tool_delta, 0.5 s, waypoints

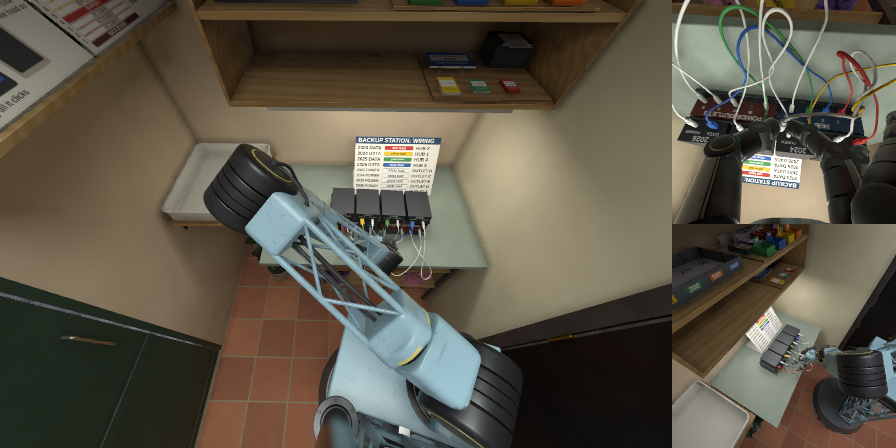R 174 867 487, 9 75 65, -100 7 6, 5, tips 0 -17 175, 30 126 155, 0 11 178, -30 110 169. Base. Camera 1000, 0 83 55, 100 0 0

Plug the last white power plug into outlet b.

R501449518497496493495t500514494i500500500m500478490r500503498 B500500500
